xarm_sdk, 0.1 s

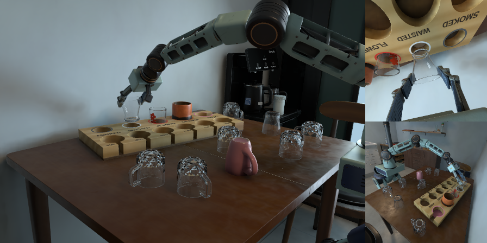R 844 182 140, 76 -18 -63, 23 97 0, 75. Camera -81 898 373, 65 -71 -26, -73 -68 2
arm.set_servo_cartesian([843.6, 182.0, 140.3, 179.8, 51.3, 166.5])
arm.set_gripper_position(459)

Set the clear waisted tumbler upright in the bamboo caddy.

arm.set_servo_cartesian([843.3, 181.9, 129.9, 177.8, 52.0, 164.9])
arm.set_gripper_position(378)
